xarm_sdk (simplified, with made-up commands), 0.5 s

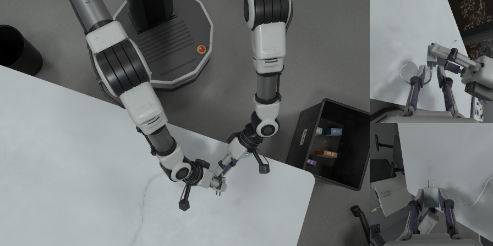R 780 -137 112, 53 40 -75, -50 -57 -66, 33. L 744 -103 117, 35 -72 -60, -18 -68 71, 28. Camera 663 -208 1108, -11 7 -99, 44 90 1
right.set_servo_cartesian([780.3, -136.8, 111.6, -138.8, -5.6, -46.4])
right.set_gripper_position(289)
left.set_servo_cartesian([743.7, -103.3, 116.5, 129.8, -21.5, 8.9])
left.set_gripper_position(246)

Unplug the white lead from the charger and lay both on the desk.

right.set_servo_cartesian([780.3, -136.7, 111.6, -138.8, -5.6, -46.4])
right.set_gripper_position(0)
left.set_servo_cartesian([744.0, -103.3, 116.3, 129.9, -21.4, 8.9])
left.set_gripper_position(0)
